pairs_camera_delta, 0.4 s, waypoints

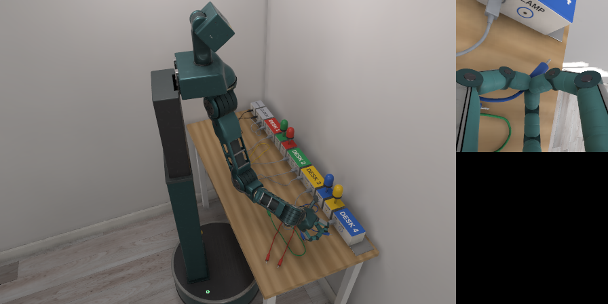R 387 330 1419, 71 58 40, 11 48 -87, 0, tips 0 -10 137, 4 2 134, -9 5 138. Base. Camera 1287, -4 -74 -67

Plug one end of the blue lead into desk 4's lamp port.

position x=+8 y=+12 z=+21 rotation rx=-5.1 ry=-14.0 rz=-18.4 grip=+20 thumb thumb_x=+0 thumb_y=+23 thumb_z=-21 index index_x=-23 index_y=-14 index_z=-27 middle middle_x=+27 middle_y=-16 middle_z=-32 | base forward=+0 left=+0 turn_left=+0.0
